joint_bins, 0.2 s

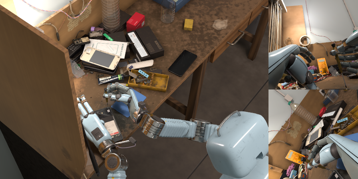R joints 81 18 -28 105 -22 -92 147, 780 -1 861, 80 59 0, 57 -78 -26, 4, tips 17 76 127, 24 94 125, 7 100 128, -11 108 123, -28 111 106. L joints 63 51 -22 109 0 -35 81, 791 80 822, 59 -55 -59, -73 -6 -68, 108, tips 15 -30 126, 25 -155 128, 6 -155 127, -9 -63 72, -21 -61 62. Torso joints 70. Camera 79 683 2145, 39 -47 -79, -77 -64 0

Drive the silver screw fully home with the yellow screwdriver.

121 137 136 139 149 144 118 0 128 128 128 128 128 128 128 128 128 128 128 128 128 128 128 128 128 128 128 128 128 128 255 128 128 128 128 128 128 128 128 128 128 128 128 128 128 128 128
